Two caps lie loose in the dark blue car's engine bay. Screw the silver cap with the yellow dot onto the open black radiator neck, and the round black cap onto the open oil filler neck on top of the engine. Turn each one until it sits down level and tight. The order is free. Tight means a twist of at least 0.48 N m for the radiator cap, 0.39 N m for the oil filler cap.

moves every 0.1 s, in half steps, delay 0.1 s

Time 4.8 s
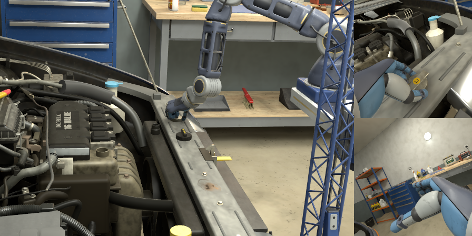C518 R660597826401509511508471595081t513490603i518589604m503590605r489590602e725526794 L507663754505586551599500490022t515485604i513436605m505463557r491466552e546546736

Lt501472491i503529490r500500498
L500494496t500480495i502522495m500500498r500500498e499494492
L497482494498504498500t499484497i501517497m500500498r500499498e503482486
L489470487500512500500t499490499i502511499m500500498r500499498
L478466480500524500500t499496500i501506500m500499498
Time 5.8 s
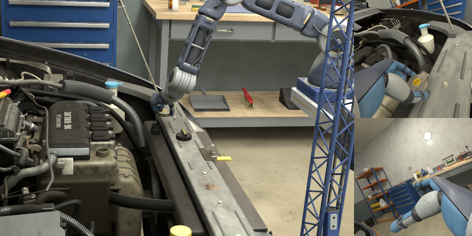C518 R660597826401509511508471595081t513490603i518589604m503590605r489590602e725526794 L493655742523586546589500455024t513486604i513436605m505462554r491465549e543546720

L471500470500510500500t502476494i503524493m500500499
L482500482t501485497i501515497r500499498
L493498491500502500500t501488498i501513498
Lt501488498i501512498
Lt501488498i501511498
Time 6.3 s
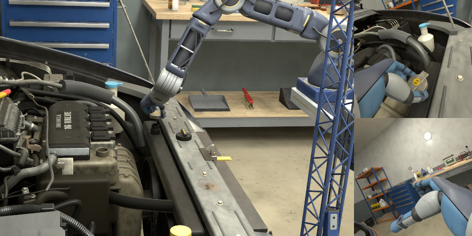C518 R660597826401509511508471595081t513490603i518589604m503590605r489590602e725526794 L489655737526586544587500451025t513486604i513436605m505462553r491463547e542550717

Lt501489498
hold
Lt501488498i501512498
Lt501486498i502513498
Lt501485498i502514498
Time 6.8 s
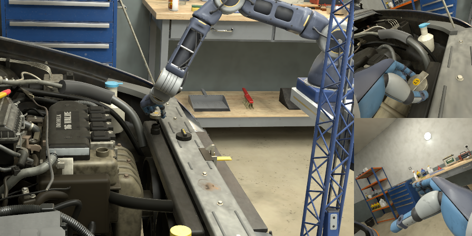C518 R660597826401509511508471595081t513490603i518589604m503590605r489590602e725526794 L489655737526586544587500451025t513487604i512436605m505462553r491463546e542550717

hold
hold
L500510500500500502500t501487498
L500524500498500504500
L502526500
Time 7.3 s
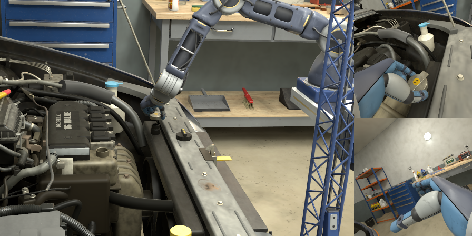C518 R660597826401509511508471595081t513490603i518589604m503590605r489590602e725526794 L489658737524587544587500451024t514486605i513436605m505462553r491463546e541552717

L502520500500500502500
L500518500t501488498i501513498
L500514498
L500512498
L502512498
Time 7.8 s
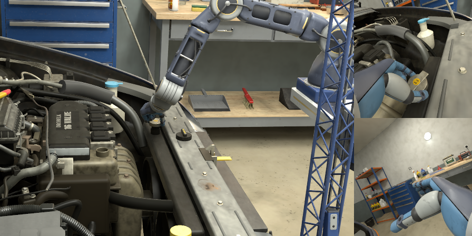C518 R660597826401509511508471595081t513490603i518589604m503590605r489590602e725526794 L489663737524587544587501451025t514486605i512436605m505462553r491463546e540556717

L502506500
hold
Lt500489498
hold
L502498498500502500500
L500498498494510505500
L500498500487522509500
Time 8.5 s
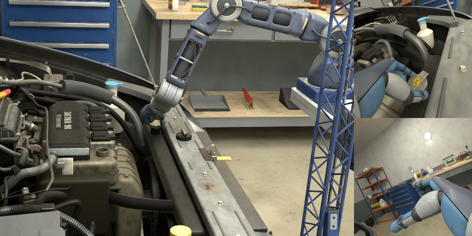C518 R660597826401509511508471595081t513490603i518589604m503590605r489590602e725526794 L489664738524587543586501449024t514486604i512435605m505462553r491463546e540557717

L502498502481534514500t499488498
L502496504476544520500t499487498i502514497
L502496504476548524500t499484497i503517496
L504496502478550526500t499482496i503520495
L506496501478550528500t499478495i503522494
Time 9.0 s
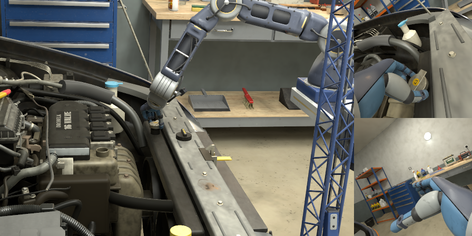C518 R660597826401509511508471595081t513490603i518589604m503590605r489590602e725526794 L489664738518597517562502421024t515486604i513436605m505462553r491463546e541556723

L506498499483548530500t500474493i503526492
L504498500488542525500t500472492i504529491
L504498498492532521500t500479495i503522494
L502498498495518512500t500493499i501508499
L502498498t500502500i499499500
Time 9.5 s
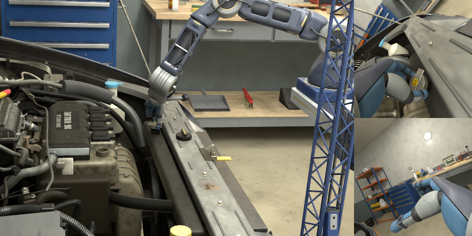C518 R660597826401509511508471595081t513490603i518589604m503590605r489590602e725526794 L489664738497600501527502404023t515485604i513435605m505462553r491463546e542554725

Lt500504500i500497500
Lt499505500i500496500
hold
hold
Lm500501504r500501504
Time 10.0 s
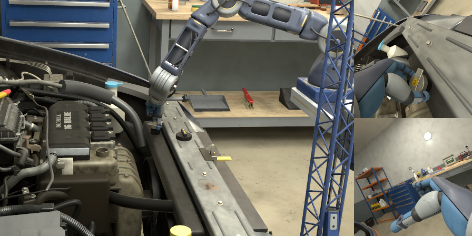C518 R660597826401509511508471595081t513490603i518589604m503590605r489590602e725526794 L489664738497600500527501404031t514490604i512430605m505462553r491463546e542554725

L500496500502498500500t499500500i500501500m500501506
L500494498502482496500m500501506r500501504
L500490498503464490500m500500505r500501504
L498486498507446487500r500501504
L498484498509432485500m500500502r500501504e511470507
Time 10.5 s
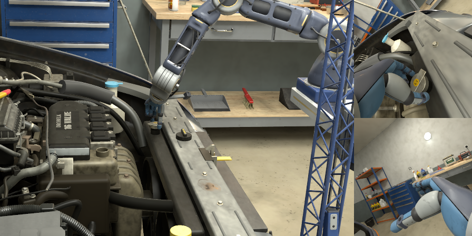C518 R660597826401509511508471595081t513490603i518589604m503590605r489590602e725526794 L489663738503600503550501414030t513490604i512431605m505463561r491465553e542550725

L498482496511426485500t499500500
L498482498513424487500m500500501
L500488496517422488500
L502494496519424490500
L504498496522424494500
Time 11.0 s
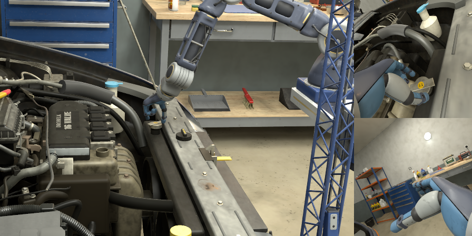C518 R660597826401509511508471595081t513490603i518589604m503590605r489590602e725526794 L489659738507597522595500469030t513490604i512431605m505464562r491466555e545543727

L504498496522424498500
L503500494520424500500
L506502495520426502500e519512583
L508504495516438505500e531536624
L506502497510450505500e553564662
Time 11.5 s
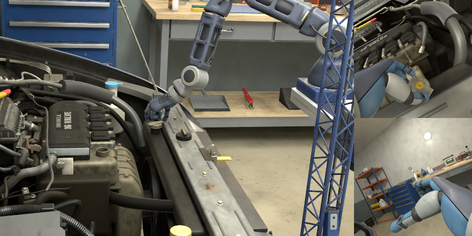C518 R660597826401509511508471595081t513490603i518589604m503590605r489590602e725526794 L489660737486591539593499536030t513490604i512431605m505463562r491466555e550546747

L502498500509456505500e571588668
L500496502509456507500e581598647
L500496502507448507500e587594621
L502496504505442508500e578574587
L505498506505434510500
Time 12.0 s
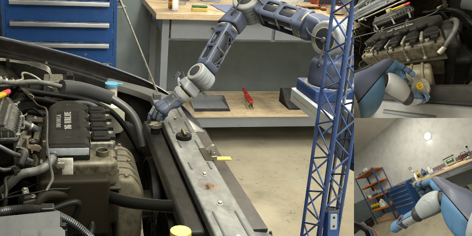C518 R660598826401509511508471595081t513490603i518589604m503590605r489590602e725526794 L489659737463587533566500575030t513490604i512431605m505463562r491466555e570568782

L504502504505426512500
L504506504505432510500
L504510504503444508500t500499500i500501500
L502512502501464506500t500495500i500505500
L500512500t500499500i500501500
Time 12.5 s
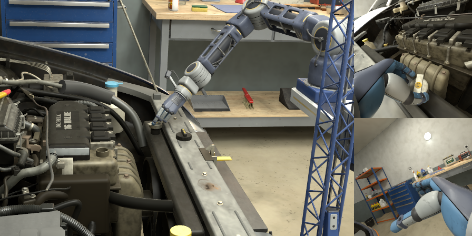C518 R660597826401509511508471595081t513490603i518589604m503590605r489590602e725526794 L490662738444582510517500598029t513489604i512433605m505463562r491466555e576571787

L500508498500510498500
L498504496498532496500t500501500e511520509
Re502500502 L497500494497552494500e526558518
L499500492497566490500
L497498494495572488500i501500500
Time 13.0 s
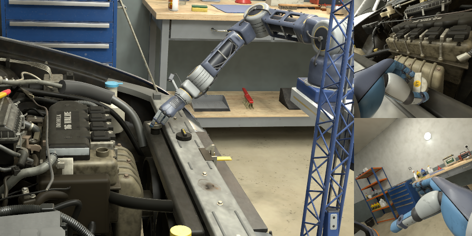C518 R660597826401509511508471595081t513490603i518589604m503590605r489590602e725526794 L489663738451584523544500590029t513489605i512432605m505463562r491466555e579578789

L495498494493574491500
L496498496491574491500e479568472
L496496496487574491500t498499500e463540463
L494496497485574493500e446498461
L494498499484574495500t497500500i500502501e438474457
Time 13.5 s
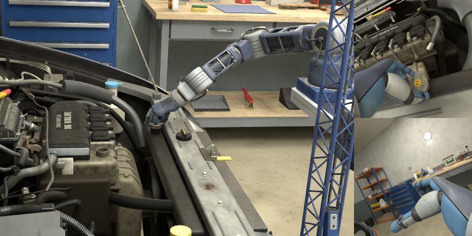C518 R660597826401509511508471595081t513490603i518589604m503590605r489590602e725526794 L489663738486592538594500534028t514488605i513431605m505463562r491466555e574597782

L496496500482574498500e444472459
L496496500480574500500e454486460
L496498502480572502500t496501500i501502500e458484462
L498498502482572504500t499497499
L498498500483572508500t500491499i501508499m500500498r500500499e471502466
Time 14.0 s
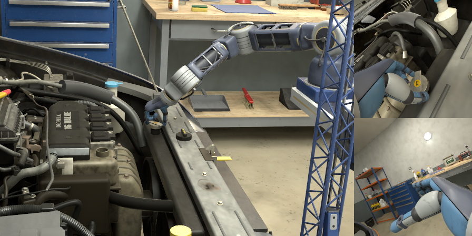C518 R660597826401509511508471595081t513490603i518589604m503590605r489590602e725526794 L489663738507597521594500466028t512489605i513432606m505463562r491466555e561592772

L500498500483572510500t501486498i501512498m500500497r500500497e473496468
L500496502487568511500t500490499i501507499
L500496502489562511500t499494499i500503499m500500497
L500498500491554511500t498497500i500501500r500500498e486506479
L500498500493546509500t497495500i501503500m500500497r500500498e484492481
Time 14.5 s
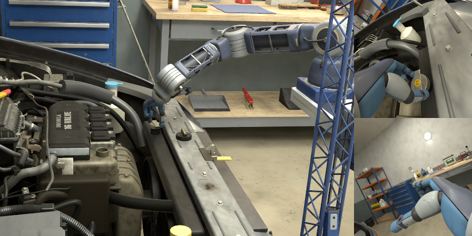C518 R660597826401509511508471595081t513490603i518589604m503590605r489590602e725526794 L489663738505600503558500418025t517486604i511433605m505463558r491466552e556594765

L502498502495542509500t496496500i502503500m500500499r500499498
L502498502497544510500t494500500i502503500r500499500
L504498502497544510500i502502500m500500502r500500501e486490483
L504498502497544510500t492501500r500501502
L506500499499544508500m500500502r500501502
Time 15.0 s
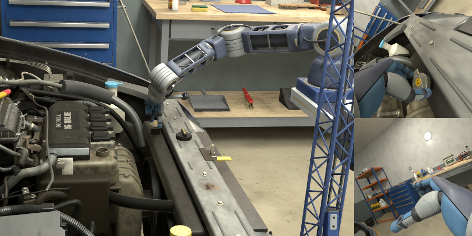C518 R660597826401509511508471595081t513490603i518589604m503590605r489590602e725526794 L488663738495600499523500403027t523487605i511431605m505463558r491466552e553592760

L508500499499544508500m500500502e488494483
L508500499501532506500i502503500r500500501e491490487
Lr500500501e495498492
Lt488500500i502504500
Lt488499500i502505500
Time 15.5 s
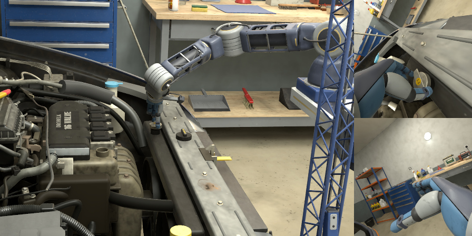C518 R660597826401509511508471595081t513490603i518589604m503590605r489590602e725526794 L488663738490600500504500400027t525487604i511430605m505463560r491466554e551591758

Lr500500499
L506500501500498496500m500500499
L506500501499488494500t488500500i502504500
L506500501501474492500t489501500
L504498500503460488500i502503500m500500501r500500501
L500496498505450486500
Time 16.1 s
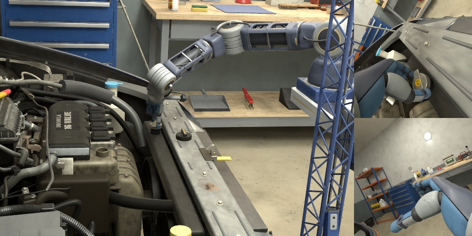C518 R660597826401509511508471595081t513490603i518589604m503590605r489590602e725526794 L489663738497600500525500403027t517488605i511432605m505463559r491466553e552588760

L498494498505440486500e508482517
L500486498507436485500
L500478496511436487500t499500500
L503468490513434489500t499503501i500497501m500500501r500500501e514460525
L511458483515434493500t499513501i500487501
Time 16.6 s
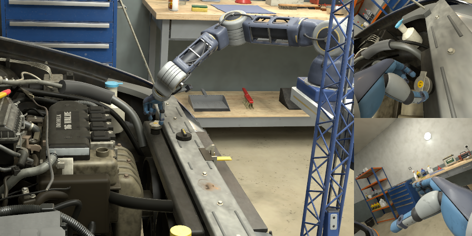C518 R660597826401509511508471595081t513490603i518589604m503590605r489590602e725526794 L489658737507599510575501434027t513488605i513433605m505463561r491466554e555579765

L522458472518436496500t500520499i500481499m500500502r500500502
L529464461518436496500t500519498i500482498
L538472448518436496500e511460511
L545476440518436496500
L556480429516436497500
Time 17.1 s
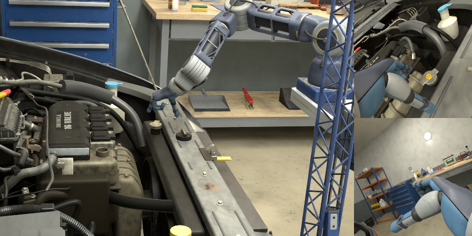C518 R660597826401509511508471595081t513490603i518589604m503590605r489590602e725526794 L497649726498596529600504491060t513510603i512411604m505463562r491466556e557567768

L565484416516438497500
L568486412514446499500
L565490416512458499500
L554492431508472497500
L541494446506482497500
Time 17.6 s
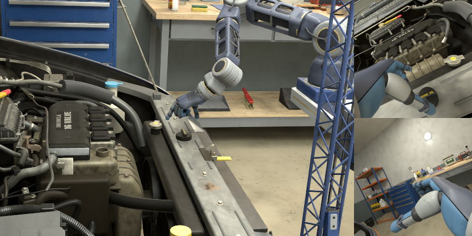C518 R660597826401509511508471595081t513490603i518589604m503590605r489590602e725526794 L514646705485592537593501536061t512511603i512411604m505463562r491466556e553561762

L525496468
L509500487500498500500
hold
hold
hold
hold
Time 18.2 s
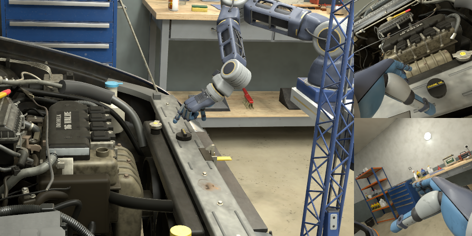C518 R660597826401509511508471595081t513490603i518589604m503590605r489590602e725526794 L517646701484591537592500540061t512511603i512411604m505463562r491466556e552561759

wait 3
Li501500500m500500502
Li503500500m499498515
Li505499500m499486532
Li506499500m500459538
Lm501450526
Lm501467510
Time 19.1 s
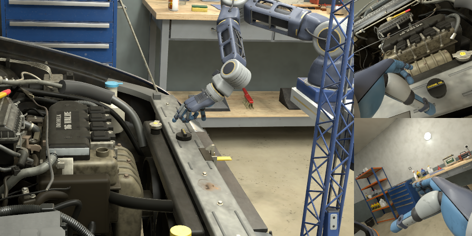C518 R660597826401509511508471595081t513490603i518589604m503590605r489590602e725526794 L517646701484591537592500540078t512511603i519411604m505429604r491466556e552561759

Lm501481501
hold
hold
hold
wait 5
L495512510500498500500t500490502i500509502m500509500
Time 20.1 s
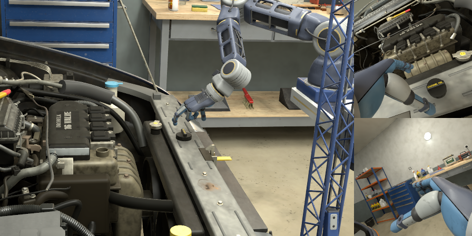C518 R660597826401509511508471595081t513490603i518589604m503590605r489590602e725526794 L517646701484591537592500540081t512511603i520411604m505411605r491466556e552561759

L490528523500496500500m500512500
L489546531500494500500t500492501i500508501
L489556529500494500500t500496500i500504500
L492552521t500497500i500503500
L495538510t500497500i500501500m500502500
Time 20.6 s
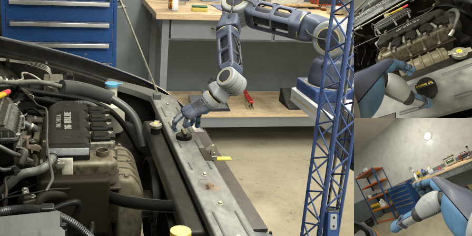C518 R660597826401509511508471595081t513490603i518589604m503590605r489590602e725526794 L514657708482592536590500544066t513500605i519421606m505422605r491466556e554569764

L498526504t500484500i500507500m500509499r500500498
L500518500t500495500i500502500m500503500r500500499
L500508498t500503500i501500500m500498500r501500500
Lt500508499m500494500r500500501
Lt500499500i500504500m500504501
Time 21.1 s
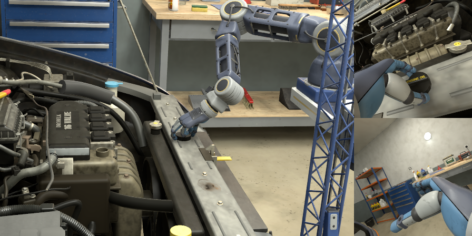C518 R660597826401509511508471595081t513490603i518589604m503590605r489590602e725526794 L513662709482591536590500544057t513495605i520424606m506428605r492466555e554572765

Lt500491500i500510500m499505501
Lm499505501
L502504500t500497499i500503499m499505500
Lt500503500i500499500m499505500
Lt500495500i499503500m499503500
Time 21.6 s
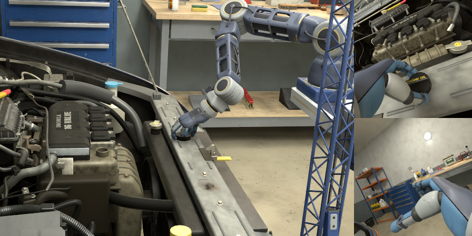C518 R660597826401509511508471595081t513490603i518589604m503590605r489590602e725526794 L513662708482591536590501544050t513492605i520431605m506429605r491466555e554573765

Lt501478497i499511499m499510498r500500498
Lt503464491i498518497m499518496
Lt503462488i498520496m499519495r500500497
Lt504462487i498523495m499519495
Lt503465489i499521495m499518496r500500498
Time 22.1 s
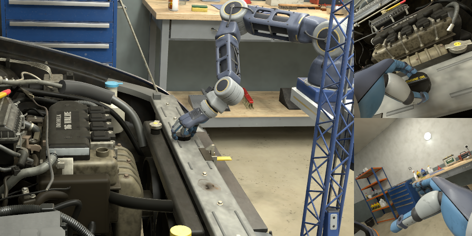C518 R660597826401509511508471595081t513490603i518589604m503590605r489590602e725526794 L513662709482591536590501544044t513489605i520432605m506432604r491466553e554573765

Lt502471492i499517497m499515497r500500498
Lt501477495i499514498m499511498r500500498
L504500498t501485498i499509499m500507500r500500498
L502486496t501490499i499507499m500505500r500499498
L497470492502498500500t501492499i499505499m500504500r500499498
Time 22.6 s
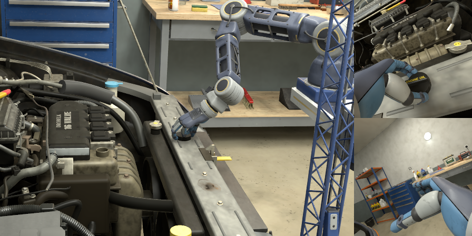C518 R660597826401509511508471595081t513490603i518589604m503590605r489590602e725526794 L513661708482592536590500544046t512491604i521432605m506432605r491466550e554572765

L486454481502488500500t501493500i499504500m500503500
L475444470500478500500t502489500i499506500m500504500r500499499
L464442457500464500500t502482498i499510499m499508499
L455446446500450500500t503473495i499515498m499512497
L448452438500444500500t503468492i498518497m499515496
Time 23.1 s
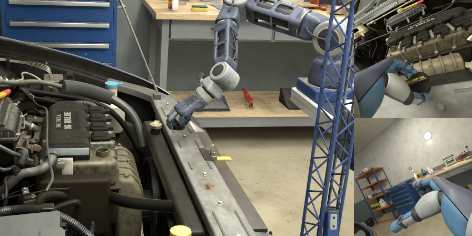C518 R660597826401509511508471595081t513490603i518589604m503590605r489590602e725526794 L505648699473591531575500566045t513490605i520432605m505433605r491464548e555557762

L446460435500442500500t502469492m500514496r500500499
L444468433498442500500t502472493i498516497m500513496
L442476431500444498500t502475495i499514498m500511497
L437482427500444500500t501479496i499512498m500509498
L433484424498444500500t501482498i499510499m500507499r500499500
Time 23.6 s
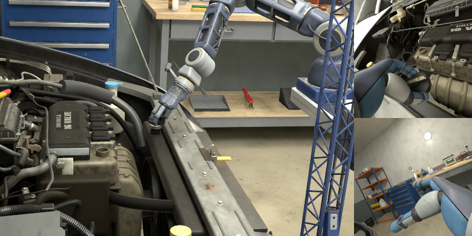C518 R660597826401509511508471595081t513490603i518589604m503590605r489590602e725526794 L488640680461591513529499596045t513490604i520432605m505433605r491464547e551544747

L433490424498446500500t500486498i499508499m500505499
L433492422498450500500t500489499i500507499m500504499e471496376
L442498431500460500500t500489499i500506499
L452502440500470500500t501485498i499509499m500506499
L464508457500480500500t502478496i499512498m500510498e484532437
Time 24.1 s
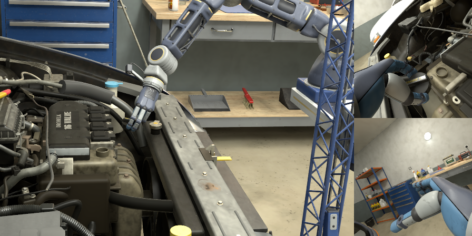C518 R660597826401509511508471595081t513490603i518589604m503590605r489590602e725526794 L472639662459591496490500600046t512491604i520432605m505432605r491463547e545543722

L475506470500488500500t502474495i498514498m500511497
L488502481m500512497
L497502494500498500500m500511497
Lt502476496m500510498
Lt502478496i499512498
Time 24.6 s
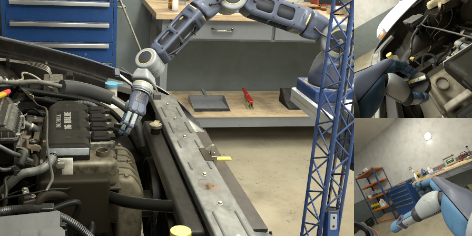C518 R660597826401509511508471595081t513490603i518589604m503590605r489590602e725526794 L467640657460591493482500598045t512490604i520433605m505433605r491463547e542549712

L500498496t502480497i499511499m500509499
L485500493t502481497m500508498
L471506491500500498500t502482497i499510499
L457514490500500496500t501483498
L449520489499500492500m500507499e488572451
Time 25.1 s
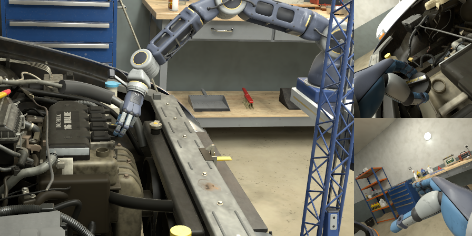C518 R660597826401509511508471595081t513490603i518589604m503590605r489590602e725526794 L461642655462592492482501598045t512491604i520432605m505433605r491463547e540555708

L453532488501500490500t501480497i499511498m500508498
L465540487501500490500t502478496i499512498m500509498
L481538494
L496528496500502498500
L500520498
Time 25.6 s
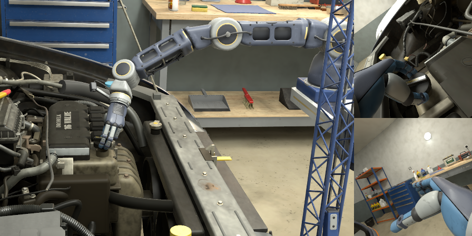C518 R660597826401509511508471595081t513490603i518589604m503590605r489590602e725526794 L454651654469595493482502598045t512491604i520433605m505433605r491463547e539575700

L500516498
L500512498
L502512498t501479497i499511499
hold
Lt501480497m500508499
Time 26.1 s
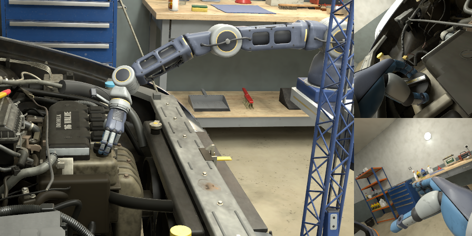C518 R660597826401509511508471595081t513490603i518589604m503590605r489590602e725526794 L454655654469595493483502598045t512491604i520433605m505433605r491463547e539580699

Li499510499
Lt501481498m500507499
Li499509499
L500502496500512500500
L500502496500528500500
L502502496500544500500t502478496i499511498m500508498
L502502496500556500500t502476496m500509498
L502502496502562500500
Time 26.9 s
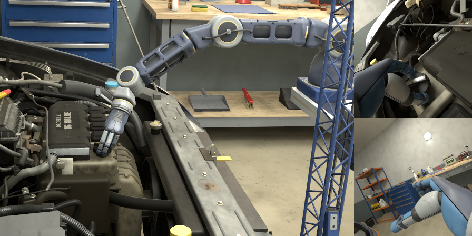C518 R660597826401509511508471595081t513490603i518589604m503590605r489590602e725526794 L453655653468595500507502600045t512491604i519433605m505433605r491463547e539568698

L500502496502564500500t502477496
L500502496500564500500t501477496i499511499
L500502496500562500500
L500502498502554500500
L500502498502542500500t500483498i499508499m500506499
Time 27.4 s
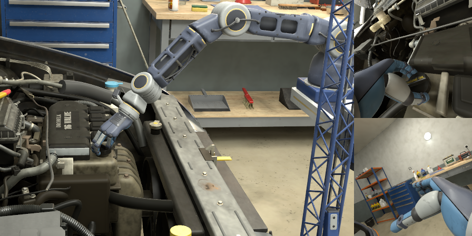C518 R660597826401509511508471595081t513490603i518589604m503590605r489590602e725526794 L453655653474595518561502580045t513491604i519433605m505433605r491463547e544562683

L500500498500524500500t500494500i500503500m500502500
Lt500501500i500499500m500499500
Lt500503500i500497500m500497500
Lt500505500i500495500m500495500
L502500500t499505500i500493500m500493500r500502503
